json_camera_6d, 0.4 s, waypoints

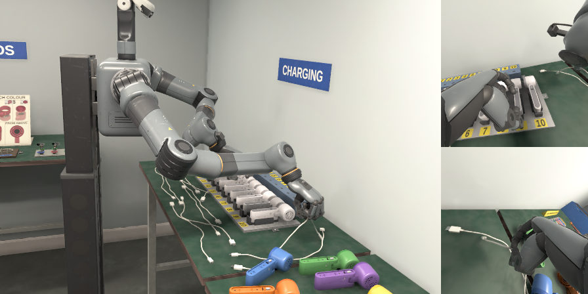R 273 227 1269, -4 96 28, 83 19 -52, 0, tips 17 38 108, 24 50 109, 6 45 63, -14 43 56. L 73 116 1436, 18 98 -11, -84 9 -54, 15, tips 18 -24 108, 26 -69 109, 6 -44 75, -13 -41 67. Base. Camera 627, 5 -97 -25
{"right": {"position": [0.273, 0.227, 1.269], "rotation": [0.555, -0.207, 0.806, 0.831, 0.186, -0.524], "gripper": 0.000, "thumb": [0.017, 0.038, 0.108], "index": [0.024, 0.050, 0.109], "middle": [0.006, 0.045, 0.063], "ring": [-0.014, 0.043, 0.056]}, "left": {"position": [0.073, 0.116, 1.436], "rotation": [0.519, -0.185, -0.834, -0.836, 0.094, -0.541], "gripper": 0.015, "thumb": [0.018, -0.024, 0.108], "index": [0.026, -0.069, 0.109], "middle": [0.006, -0.044, 0.075], "ring": [-0.013, -0.041, 0.067]}, "base": [0.000, 0.000, 0.000]}

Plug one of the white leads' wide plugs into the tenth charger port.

{"right": {"position": [0.285, 0.090, 1.235], "rotation": [0.382, -0.249, 0.890, 0.923, 0.152, -0.354], "gripper": 0.000, "thumb": [0.020, 0.054, 0.099], "index": [0.023, 0.035, 0.097], "middle": [0.006, 0.045, 0.063], "ring": [-0.013, 0.042, 0.056]}, "left": {"position": [0.074, 0.116, 1.437], "rotation": [0.520, -0.185, -0.834, -0.836, 0.093, -0.541], "gripper": 0.015, "thumb": [0.017, -0.024, 0.108], "index": [0.026, -0.069, 0.109], "middle": [0.006, -0.043, 0.075], "ring": [-0.013, -0.041, 0.067]}, "base": [0.000, 0.000, 0.000]}
